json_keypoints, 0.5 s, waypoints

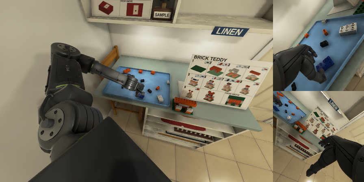R 351 -240 296, 0 0 -100, 92 39 0, 81, tips 13 -10 103, 18 89 104, 3 90 105, -11 90 102, -24 88 86. L 438 325 29, 0 0 -100, -98 -22 0, 26, tips 13 -12 90, 13 -67 91, 5 -36 62, -8 -34 56, -18 -33 50. Base. Head 43 49. Camera 109 53 540, 48 45 -75, 68 -73 0
{"right": {"points": [350.4, -240.3, 415.6, 304.5, -259.9, 295.5, 397.2, -220.7, 295.8], "thumb": [12.6, -10.4, 103.3], "index": [17.7, 89.0, 104.3], "middle": [3.3, 89.6, 105.3], "ring": [-10.5, 89.9, 102.2], "little": [-23.7, 87.9, 85.7]}, "left": {"points": [438.4, 324.6, 148.8, 415.3, 319.9, 28.8, 460.5, 329.9, 28.7], "thumb": [13.0, -12.4, 90.3], "index": [13.1, -66.6, 91.3], "middle": [4.7, -36.1, 61.9], "ring": [-8.3, -34.1, 55.8], "little": [-17.9, -32.8, 50.5]}, "base": [0.0, 0.0, 0.000], "head": [0.749, 0.849]}

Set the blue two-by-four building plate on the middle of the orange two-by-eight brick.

{"right": {"points": [350.6, -240.3, 415.5, 304.6, -259.8, 295.4, 397.3, -220.7, 295.7], "thumb": [12.5, -10.3, 103.3]}, "left": {"points": [438.5, 324.2, 123.2, 415.3, 319.3, 3.3, 460.8, 329.3, 3.2], "thumb": [12.2, -11.9, 90.5], "index": [12.9, -66.7, 91.3], "middle": [4.7, -36.1, 62.0], "ring": [-8.3, -34.2, 55.8], "little": [-17.5, -33.5, 50.1]}, "base": [0.1, -0.1, 0.000], "head": [0.747, 0.849]}
